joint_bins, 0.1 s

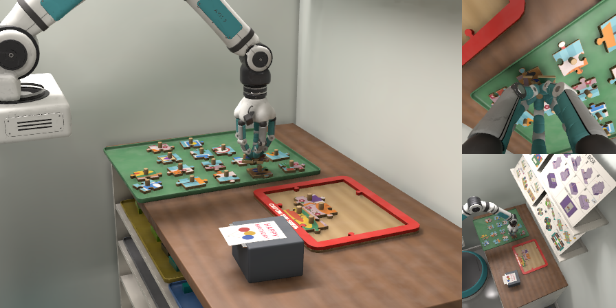R joints 5 44 94 1 42 -99, 631 -47 828, 0 1 -100, -6 100 1, 6, tips 0 -10 147, 10 -3 146, 7 10 147, -7 9 147, -10 -3 146. Torso joints 662. Base. Camera -17 -1566 1423, 34 88 -34, 93 -36 0

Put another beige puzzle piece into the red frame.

136 129 126 128 129 105 13 128 128 128 128 128 128 128 128 128 128 128 128 128 128 128 128 128 128 128
